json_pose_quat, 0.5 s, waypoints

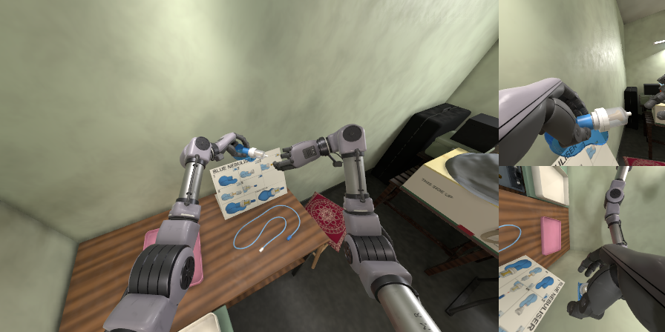R 672 -248 433, 68 40 -61, -48 88 3, 58, tips 15 10 124, 24 83 126, 5 83 125, -11 40 66, -27 37 59. L 766 -118 438, 8 -74 -67, -77 38 -51, 21, tips 11 -25 124, 22 -59 124, 5 -63 125, -12 -44 56, -28 -40 51. Base. Head -13 44. Camera 240 -18 866, 70 -16 -70, -22 -98 0
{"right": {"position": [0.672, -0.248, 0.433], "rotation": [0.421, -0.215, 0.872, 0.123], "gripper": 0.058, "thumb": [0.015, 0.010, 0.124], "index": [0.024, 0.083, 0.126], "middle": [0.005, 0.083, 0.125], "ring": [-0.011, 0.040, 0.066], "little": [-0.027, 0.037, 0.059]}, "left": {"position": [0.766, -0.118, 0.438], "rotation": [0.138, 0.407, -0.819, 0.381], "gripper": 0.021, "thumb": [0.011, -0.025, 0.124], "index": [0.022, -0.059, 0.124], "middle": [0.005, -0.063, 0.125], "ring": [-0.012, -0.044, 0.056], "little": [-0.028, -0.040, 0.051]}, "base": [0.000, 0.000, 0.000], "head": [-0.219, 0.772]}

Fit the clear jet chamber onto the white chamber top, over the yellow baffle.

{"right": {"position": [0.658, -0.248, 0.461], "rotation": [0.590, -0.385, 0.693, 0.155], "index": [0.023, 0.083, 0.126], "middle": [0.005, 0.084, 0.125], "ring": [-0.012, 0.040, 0.066]}, "left": {"position": [0.766, -0.118, 0.437], "gripper": 0.006, "thumb": [0.013, -0.045, 0.118], "index": [0.021, -0.051, 0.122], "middle": [0.005, -0.053, 0.120], "ring": [-0.012, -0.043, 0.056], "little": [-0.027, -0.039, 0.051]}, "head": [-0.217, 0.773]}
